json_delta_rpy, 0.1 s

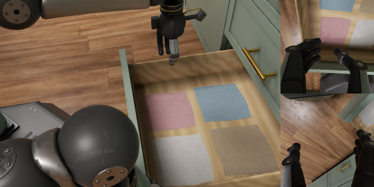R 403 79 412, 0 0 -100, 0 100 0, 126, tips 0 -75 145, 23 74 147, 0 74 147, -23 74 147. L 198 533 348, 0 -1 -100, 70 -71 0, 30, tips 0 25 145, 23 -23 147, 0 -23 147, -23 -23 147. Camera 526 5 863, -44 51 -74, 80 60 -7

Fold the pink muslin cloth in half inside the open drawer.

{"left": {"position": {"x": -0.4, "y": -0.4, "z": -22.5}}}
